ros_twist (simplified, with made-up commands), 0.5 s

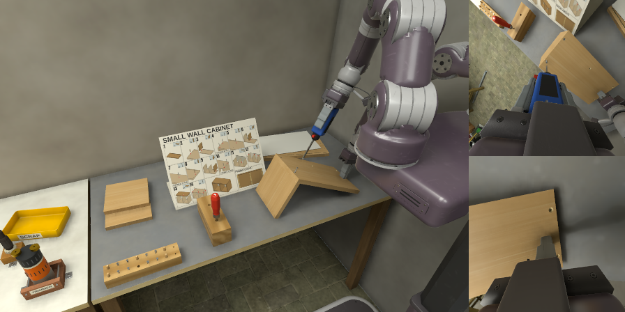R 448 -130 841, 0 25 -97, -2 -97 -25, 0. L 413 71 1159, 0 44 -90, 46 -80 -39, 46. Base. Camera -307 698 1659, 76 -31 -57, -39 -92 -2

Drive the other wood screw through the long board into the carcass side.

right_twist: {linear: {x: 0.000, y: 0.000, z: 0.000}, angular: {x: 0.00, y: 0.00, z: 0.00}}
right_gripper: {position: 0.000}
left_twist: {linear: {x: 0.003, y: 0.028, z: -0.051}, angular: {x: 0.00, y: 0.00, z: 0.00}}
left_gripper: {position: 0.036}
cmd_vel: {linear: {x: 0.000, y: 0.000}, angular: {z: 0.000}}
